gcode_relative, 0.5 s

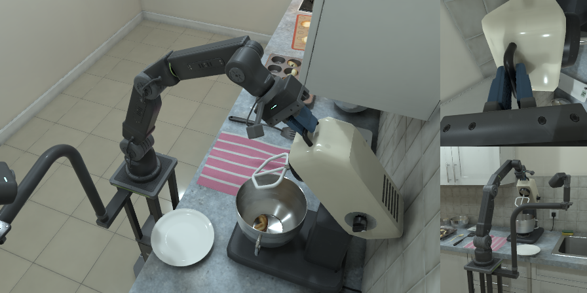R 533 -90 503, 81 0 -59, -59 1 -81, 11. Camera 551 -638 996, -25 63 -73, 93 36 0

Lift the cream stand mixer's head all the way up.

G91 G1 X5.7 Y0.2 Z-1.7 A0.1 B-0.1 C-0.3 S48.7
